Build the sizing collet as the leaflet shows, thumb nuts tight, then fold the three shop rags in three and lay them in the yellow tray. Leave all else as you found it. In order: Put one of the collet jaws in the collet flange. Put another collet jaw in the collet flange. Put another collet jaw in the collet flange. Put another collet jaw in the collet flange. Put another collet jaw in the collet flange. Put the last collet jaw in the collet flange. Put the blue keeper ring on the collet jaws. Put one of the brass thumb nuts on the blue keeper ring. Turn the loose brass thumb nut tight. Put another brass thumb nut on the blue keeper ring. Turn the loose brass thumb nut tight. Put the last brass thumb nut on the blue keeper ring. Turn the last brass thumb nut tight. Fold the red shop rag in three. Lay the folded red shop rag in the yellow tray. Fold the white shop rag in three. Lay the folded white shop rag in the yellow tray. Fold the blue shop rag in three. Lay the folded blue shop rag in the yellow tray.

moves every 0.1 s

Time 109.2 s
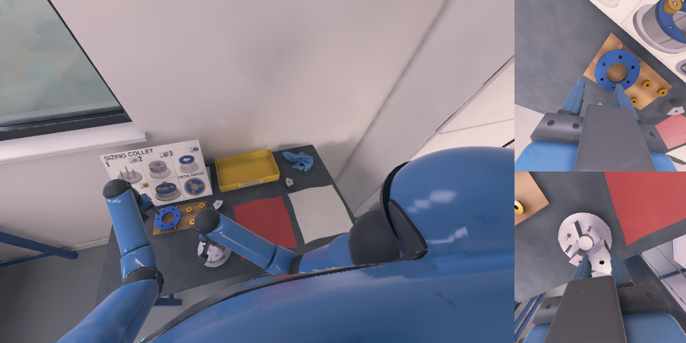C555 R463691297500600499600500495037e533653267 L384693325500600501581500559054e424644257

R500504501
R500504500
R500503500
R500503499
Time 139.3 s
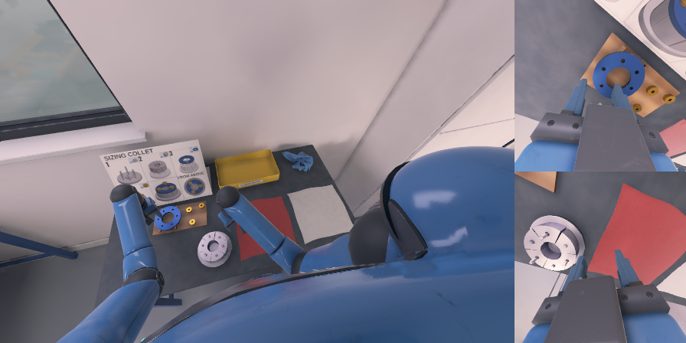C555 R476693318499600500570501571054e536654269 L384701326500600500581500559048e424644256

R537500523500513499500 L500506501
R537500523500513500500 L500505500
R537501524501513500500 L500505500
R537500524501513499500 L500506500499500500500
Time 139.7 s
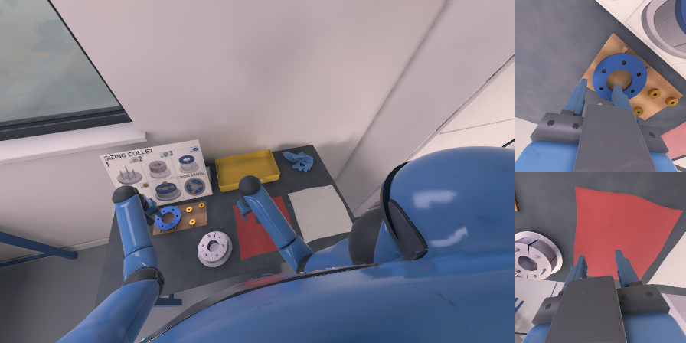C555 R494693330499600500585501553054e540654267 L384705326500600500581500559048e424644257

R537500524500513499500 L500505500
R536501524500513499500 L500506500
R536500524501513499500 L500506500
R537500524501512500500 L500505500
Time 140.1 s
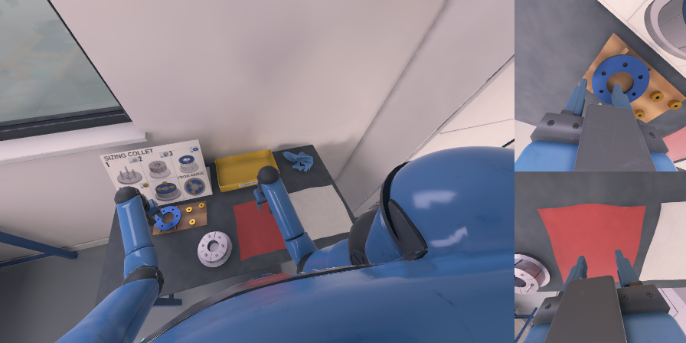C555 R509693339499600500593500538054e541654268 L384707326500600500581500559048e424644257

R535500522500512500500 L500505500
R526500517500509499500 L501504500
R515500510501505499500 L501502500
R507500505 L500501500
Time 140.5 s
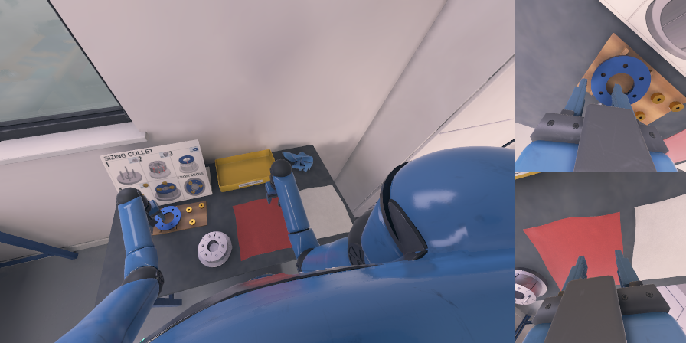C555 R521693347499600500597500524054e542654271 L384709326500600500581500559048e424644257

R502499501500501500500
hold
hold
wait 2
L500501500
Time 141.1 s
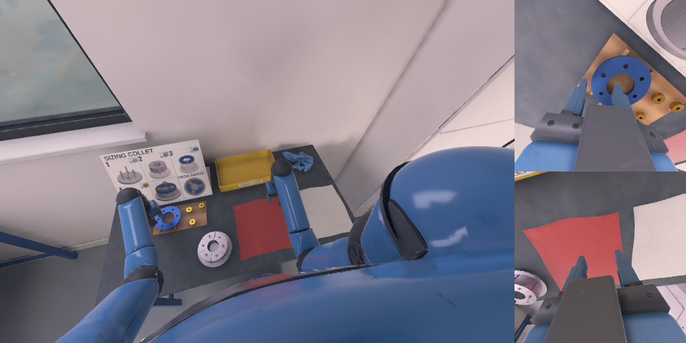C555 R521693347499600500597501524054e542654272 L384709326500600500581500559048e424644257

L500503500
L500505500
L500506499
L500505500
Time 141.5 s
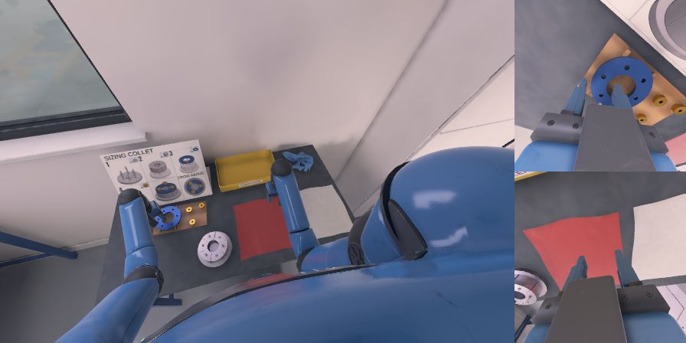C555 R521693347499600500597501524054e542654272 L384711326500600500581500559048e424644257

L500505500
L500505500
L500505500
L500505500
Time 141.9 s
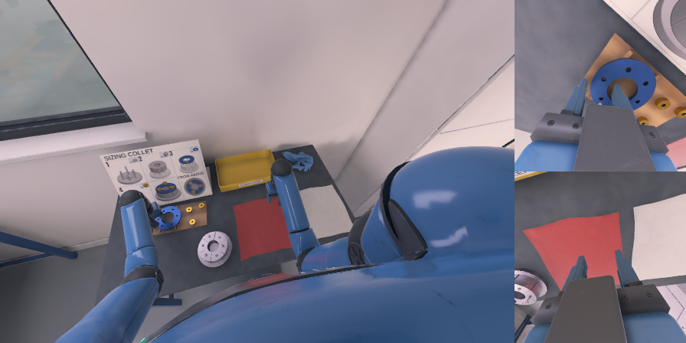C555 R521693347499600500597501524054e542654272 L384713326500600500581500559048e423643258

L500505500501499500500
L500505500
hold
hold
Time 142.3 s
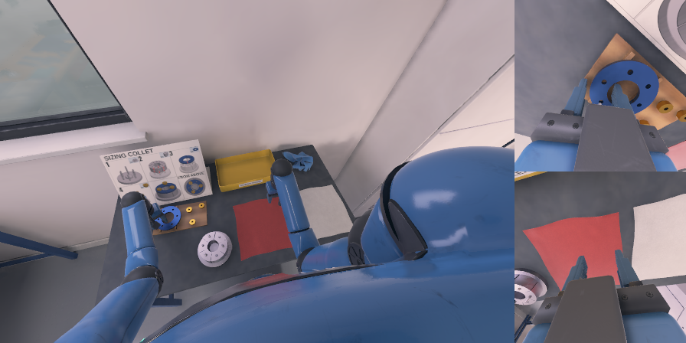C555 R521693347499600500597501524054e542654272 L384715326500600500580500560048e423644258

hold
L500500500500500500460
L500500500500500500460
L500500500500500500460
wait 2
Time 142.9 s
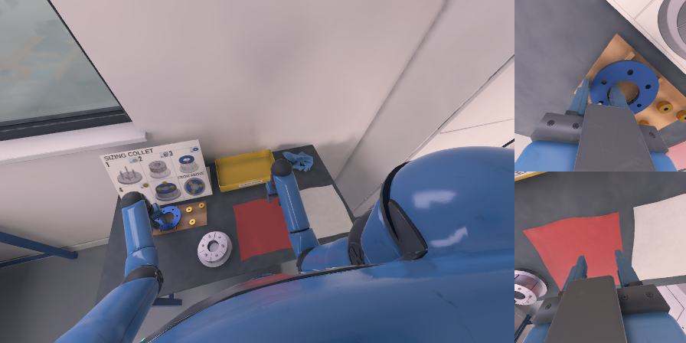C555 R521693347499600500597501524054e542654272 L384716326500600500580500560034e423644258

L501499500500500500466
hold
hold
hold
hold
R500500500
L500499500
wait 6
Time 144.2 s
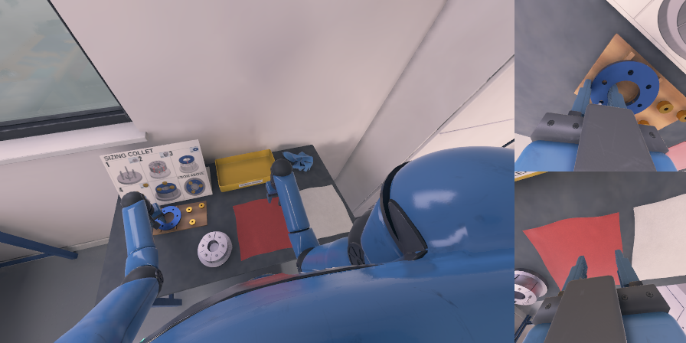C555 R521693347499600500597501524054e542654272 L384716326500600500580500560034e424644258

L501492500
L501484499
L503471499
L508461496500501500500
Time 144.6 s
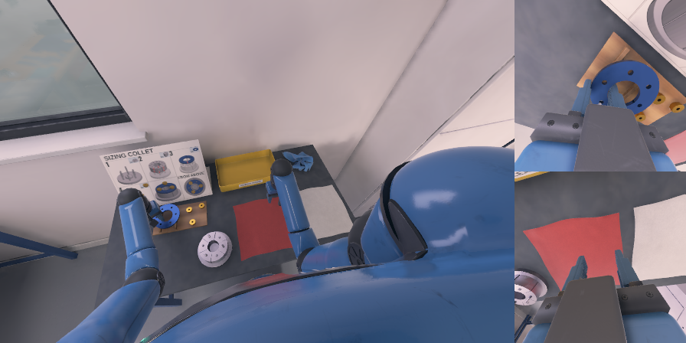C555 R521693347499600500597500524054e542654271 L385707325499600500580500560034e425644256

L519466490500503500500
L530478485500506500500
L537488482500507499500
L538493481500507499500
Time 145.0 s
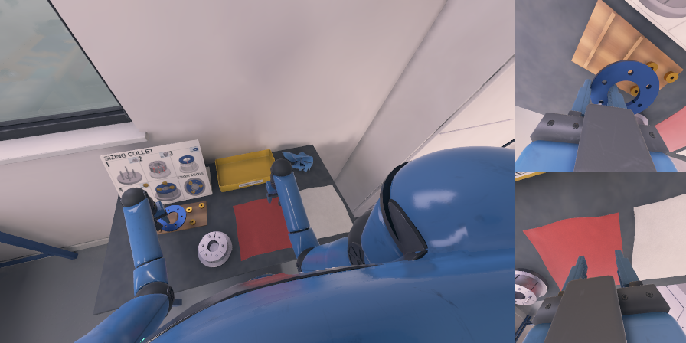C555 R521693347499600500597501524054e542654272 L398698319499600500585501552034e431649248

L539496481500507499500
L539496481500507499500
L539496480500507499500
L537495481500507499500
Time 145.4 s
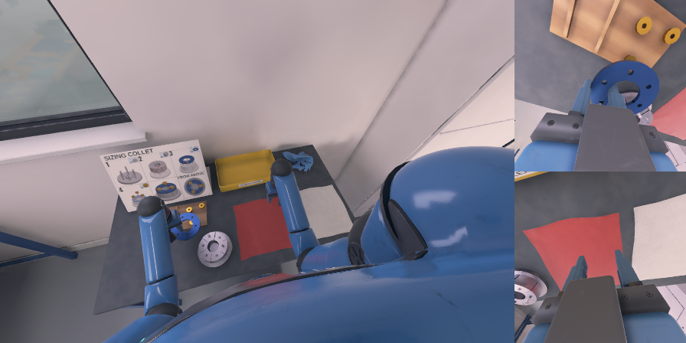C555 R521693347499600500597500524054e542654272 L416697310499600500590501543034e439653237

L528496486500506499500
L517497492
L508498497500501499500
hold
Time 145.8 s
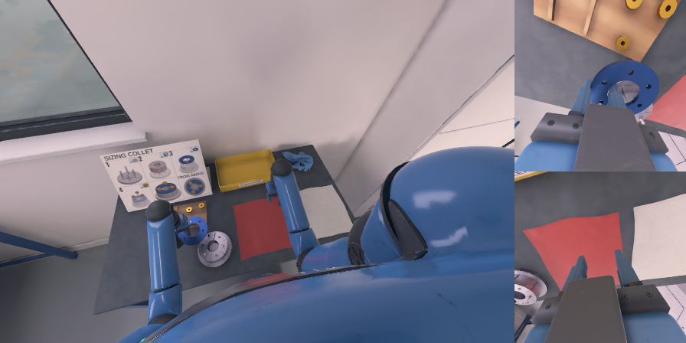C555 R521693347499600500597501524054e542654272 L422697307499600499592501539034e442654232

hold
L500498500501500499500
hold
L501498499
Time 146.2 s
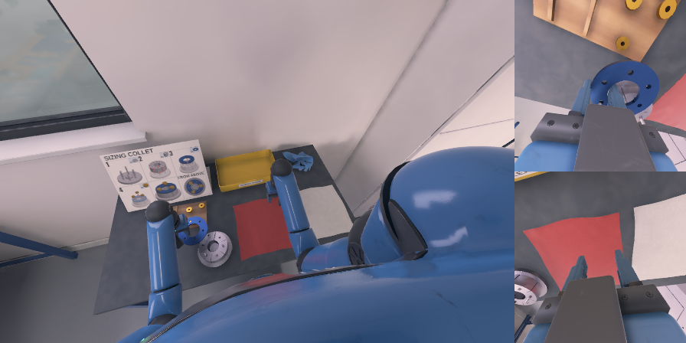C555 R521693347499600500597501524054e542654272 L422697307500600500592500539034e442654231

L504498498
L509499495
L517499490
L524499485501500499500
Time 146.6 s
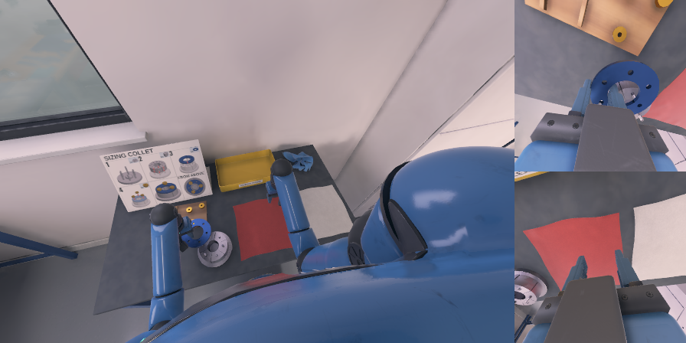C555 R521693347499600500597500524054e542654272 L426697305500600500592501539034e443654228

L526499482
L526499482
L527500483
L525501485
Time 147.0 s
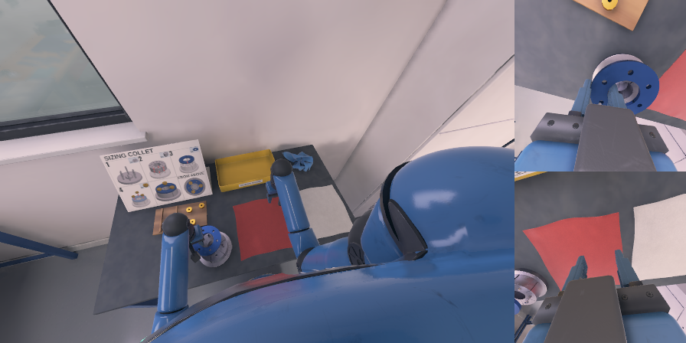C555 R521693347499600500597501524054e542654272 L438697297500600500592500539033e445654219

L517502489
L510503494
L504502497
hold
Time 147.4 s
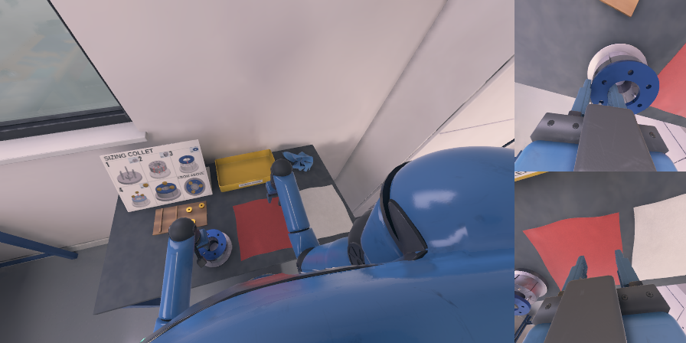C555 R521693347499600500597501524054e542654272 L443699294500600500592500539034e445654215

L500498500501500499500
hold
L501498500
L501500500
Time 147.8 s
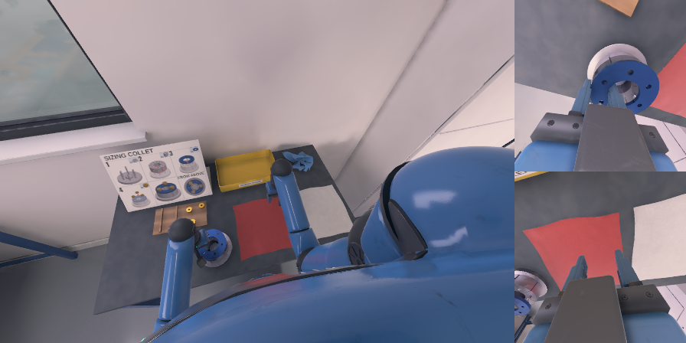C555 R521693347499600500597501524054e542654272 L443699294500600501592500539034e445654215

L501501500
L501502500
L500502500
L500502500
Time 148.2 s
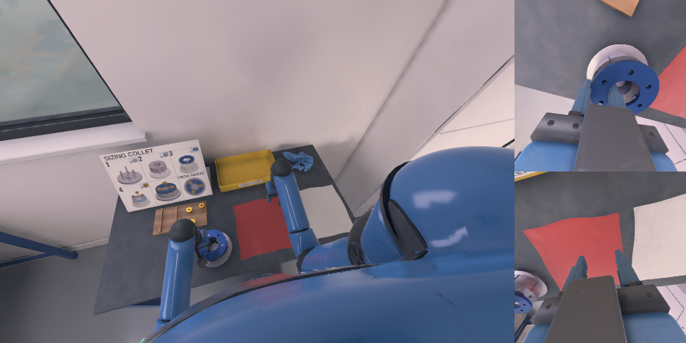C555 R521693347499600500597501524054e542654272 L443701294500600501592500539034e445654214

L500502500
L501502500
L501501500
L500501500
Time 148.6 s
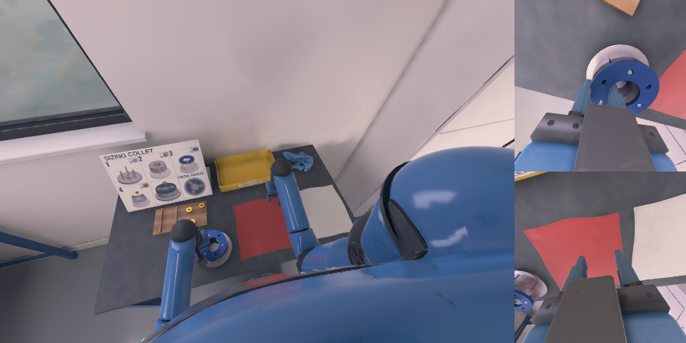C555 R521693347499600500597501524054e542654272 L443702294500600501592500539034e445654214

L500502500
L501502499
L501502499
L500502500
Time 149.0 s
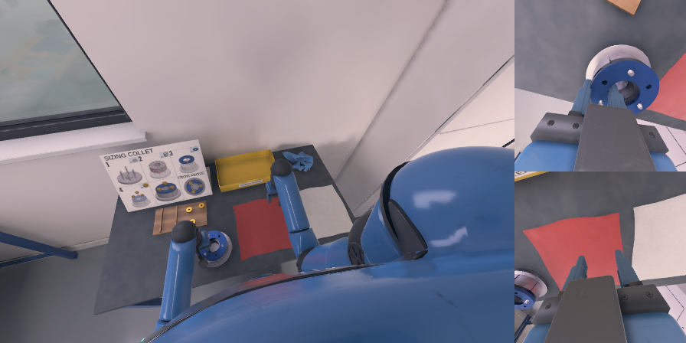C555 R521693347499600500597501524054e542654272 L443704294500600501592500539034e445654214

L500502500
L500501500
L501501500
hold
L500498500
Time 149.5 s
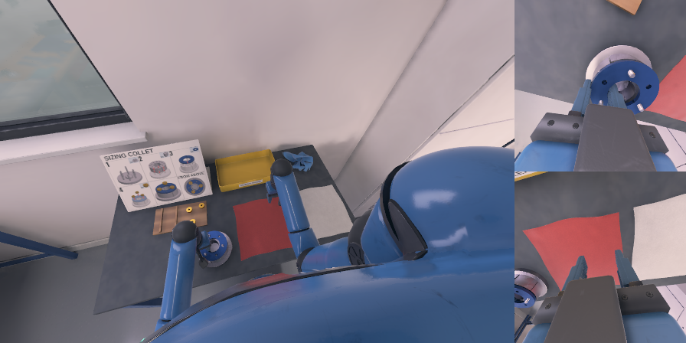C555 R521693347499600500597501524054e542654272 L443705294500600501592500539034e445654214

hold
hold
hold
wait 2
L501500500500500500510
